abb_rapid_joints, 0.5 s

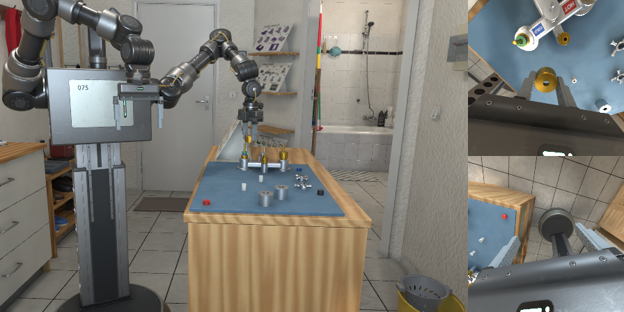R joints 141 -12 -121 91 -44 48 -161, 452 61 1144, 0 0 -100, 0 -100 0, 110. L joints 32 135 -59 130 -54 18 30, 152 600 1033, 0 0 -100, 95 30 0, 40. Torso joints 734. Base. Camera 1547 -173 1292, -87 44 -21, 44 90 3
T_ROB_R: MoveAbsJ [140.8,-11.6,-121.4,91.4,-43.7,48.5,-160.6], vmax, fine, tool0;
T_ROB_R: g_MoveTo 110.0;
T_ROB_L: MoveAbsJ [32.4,135.1,-59.2,130.4,-53.5,17.6,29.5], vmax, fine, tool0;
T_ROB_L: g_MoveTo 39.7;
Set_torso [733.9];
Set_base [0.0,0.0,0.0];

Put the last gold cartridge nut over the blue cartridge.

T_ROB_R: MoveAbsJ [140.7,-11.6,-121.4,91.3,-43.7,48.5,-160.7], vmax, fine, tool0;
T_ROB_L: MoveAbsJ [40.4,143.0,-73.7,127.9,-52.7,19.0,27.3], vmax, fine, tool0;
T_ROB_L: g_MoveTo 29.7;
Set_base [-0.2,0.0,0.0];
